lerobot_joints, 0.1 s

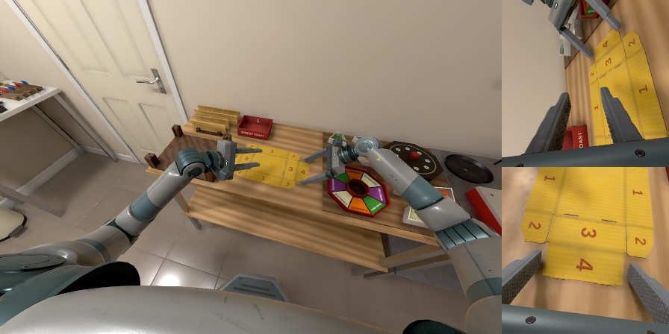R joints 44 41 -48 92 -94 70 -49, 640 -165 18, 10 64 -76, 99 -15 0, 128. L joints 20 32 -29 132 -138 60 -64, 569 56 145, 59 -69 -43, -54 6 -84, 45. Torso joints 756. Base. Camera 131 11 626, 62 10 -77, 15 -99 0
{"right_j1.pos": 43.9, "right_j2.pos": 41.0, "right_j3.pos": -47.8, "right_j4.pos": 91.6, "right_j5.pos": -93.7, "right_j6.pos": 69.5, "right_j7.pos": -49.1, "right_grip.pos": 100, "left_j1.pos": 20.1, "left_j2.pos": 31.9, "left_j3.pos": -29.3, "left_j4.pos": 132.0, "left_j5.pos": -137.6, "left_j6.pos": 60.4, "left_j7.pos": -63.8, "left_grip.pos": 35, "t1.pos": 755.8, "forward.pos": 0.0, "left.pos": 0.0, "turn_left.pos": 0.0}

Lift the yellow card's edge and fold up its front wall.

{"right_j1.pos": 43.8, "right_j2.pos": 40.6, "right_j3.pos": -48.0, "right_j4.pos": 91.3, "right_j5.pos": -94.1, "right_j6.pos": 69.2, "right_j7.pos": -49.1, "right_grip.pos": 100, "left_j1.pos": 20.1, "left_j2.pos": 31.9, "left_j3.pos": -29.3, "left_j4.pos": 132.0, "left_j5.pos": -137.6, "left_j6.pos": 60.3, "left_j7.pos": -63.8, "left_grip.pos": 35, "t1.pos": 755.8, "forward.pos": 0.1, "left.pos": 0.2, "turn_left.pos": 0.0}
